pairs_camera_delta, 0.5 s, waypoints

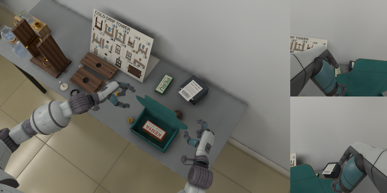R 226 149 1282, -32 -40 86, 74 -67 -3, 38, tips 22 17 153, 21 98 155, 9 54 93. L -79 5 1370, 76 36 55, -33 93 -15, 38, tips 21 -18 153, 21 -98 155, 8 -55 93. Base. Camera 1461, -9 -41 -91

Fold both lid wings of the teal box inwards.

R: position x=+0 y=+0 z=+0 grip=+1 thumb thumb_x=+0 thumb_y=+0 thumb_z=+0 index index_x=+0 index_y=+0 index_z=+0 middle middle_x=+0 middle_y=+0 middle_z=+0 | L: position x=+3 y=-38 z=+25 rotation rx=-1.9 ry=+7.1 rz=-5.1 grip=-1 thumb thumb_x=+1 thumb_y=+0 thumb_z=+0 index index_x=+0 index_y=-1 index_z=+0 middle middle_x=+0 middle_y=+0 middle_z=+0 | base forward=+0 left=+0 turn_left=+0.0
